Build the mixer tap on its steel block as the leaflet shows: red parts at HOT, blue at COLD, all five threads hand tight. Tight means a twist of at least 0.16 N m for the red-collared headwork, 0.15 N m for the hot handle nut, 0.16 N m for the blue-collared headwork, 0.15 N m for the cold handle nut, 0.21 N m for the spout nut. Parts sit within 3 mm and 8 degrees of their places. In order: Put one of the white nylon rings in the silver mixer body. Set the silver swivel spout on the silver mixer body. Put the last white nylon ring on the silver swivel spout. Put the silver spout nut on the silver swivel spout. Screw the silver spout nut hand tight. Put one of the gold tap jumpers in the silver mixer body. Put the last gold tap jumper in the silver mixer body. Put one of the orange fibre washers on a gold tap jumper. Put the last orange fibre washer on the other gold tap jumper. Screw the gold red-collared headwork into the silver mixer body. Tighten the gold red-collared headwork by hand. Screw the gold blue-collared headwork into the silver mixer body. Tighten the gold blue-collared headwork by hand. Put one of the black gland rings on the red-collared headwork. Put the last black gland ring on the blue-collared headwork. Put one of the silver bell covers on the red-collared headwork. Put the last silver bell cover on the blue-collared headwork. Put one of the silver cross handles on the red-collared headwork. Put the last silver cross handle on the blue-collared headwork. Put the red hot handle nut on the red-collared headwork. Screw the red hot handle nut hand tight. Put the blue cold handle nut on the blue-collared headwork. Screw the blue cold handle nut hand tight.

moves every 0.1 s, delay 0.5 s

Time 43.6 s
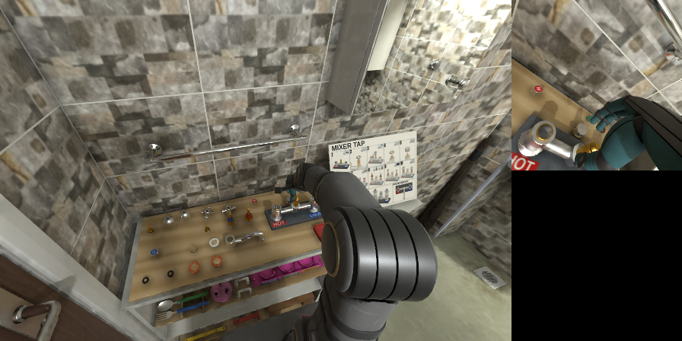C539 R530628375500600503494497600042t513512604i521567606m506567605e532549277

R458514478499476500500
R458514478499476500500
R458515478499476500500
R459515478499477500500
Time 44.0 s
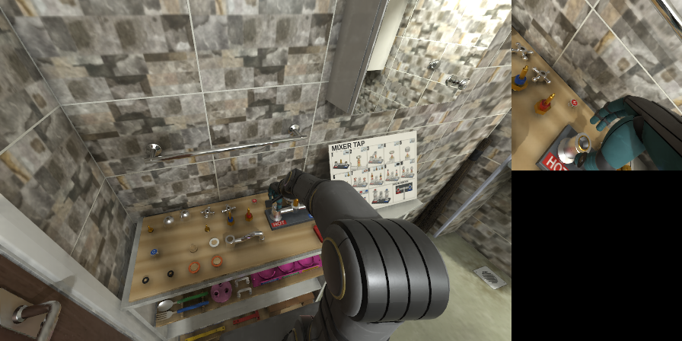C539 R514632366499600502464498593042t513512604i521567606m506567605e531548274

R459516478499477500500
R459516478499477500500
R461516479499478500500
R464515481500481500500
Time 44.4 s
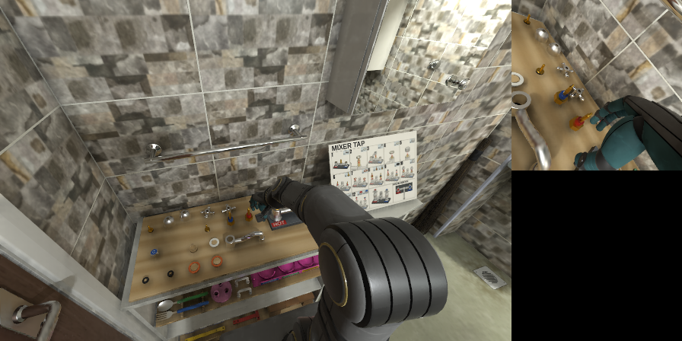C539 R501636360499600501443499582042t513512604i521567606m506567605e530548274

R472514485500487500500
R480513489500492500500
R489509494
hold
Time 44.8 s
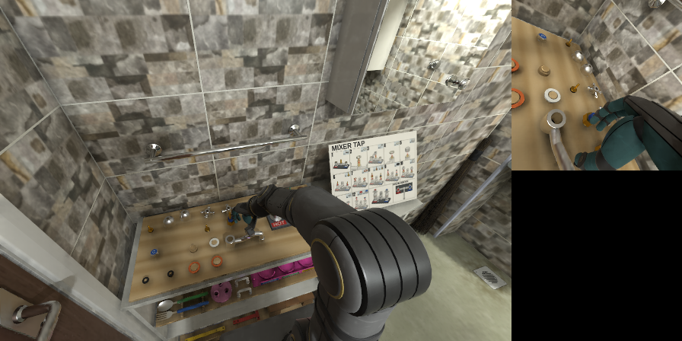C539 R488642353500600500424500565042t513512604i521567606m506567605e529549278

hold
hold
hold
R501506501
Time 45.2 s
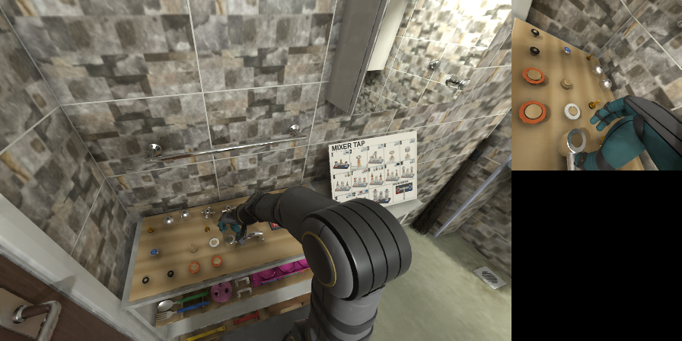C539 R480646348500600500416500555042t513512604i521567606m506567605e527549281

R501512502500499500500
R501518502
R501521501
R500519500500499500500
R500515500
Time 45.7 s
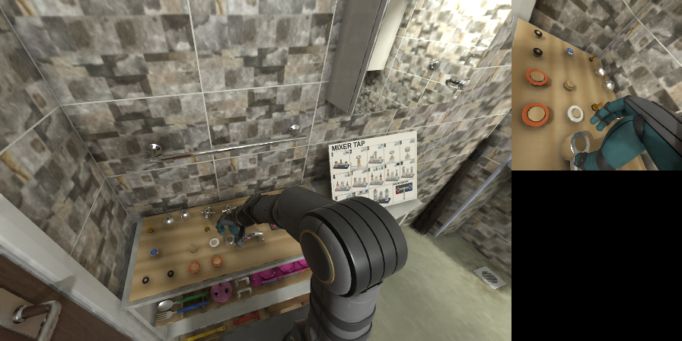C539 R480647348500600500416500555042t513512604i521567606m506567605e527550282

R501509500
hold
hold
hold
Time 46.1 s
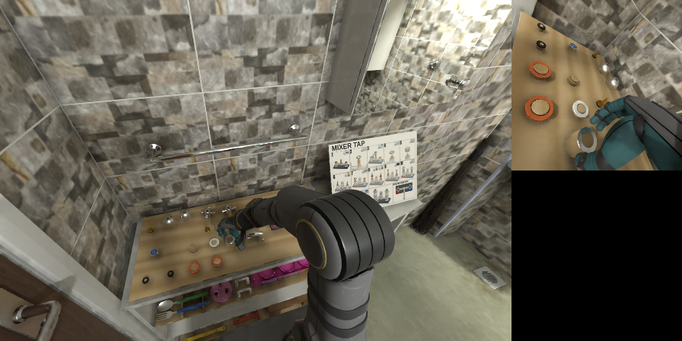C539 R480654349500600500416500554042t513512604i521567606m506567605e526551287

R500500501
hold
Rt500506500i499495500m500495500
hold
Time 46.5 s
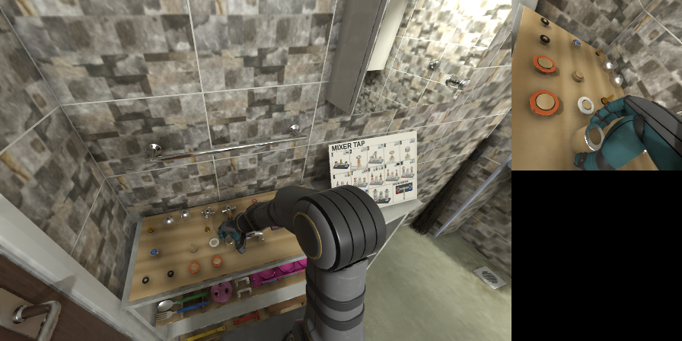C539 R480656348500600500415500553042t513512604i521567606m506567605e526552289

Ri500495500m500495500
Rt500504500i500494500m500495500
Rt500503500i500494500m500495500
Rt500503500i500494500m500499500
Rt500506499i500496499m500497499
Rt502521494i499490497m499490496
